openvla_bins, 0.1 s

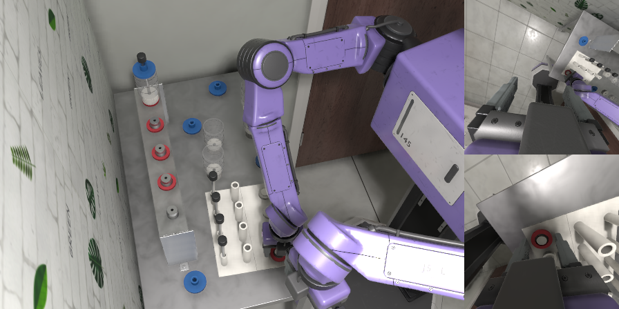R 120 242 1305, 0 53 85, -100 2 -1, 54. L 126 230 843, 0 53 85, -44 -76 48, 94. Base. Camera 2020, 0 -53 -85

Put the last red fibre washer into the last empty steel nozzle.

128 128 129 128 128 128 146 128 128 128 128 128 128 255 128 128 128
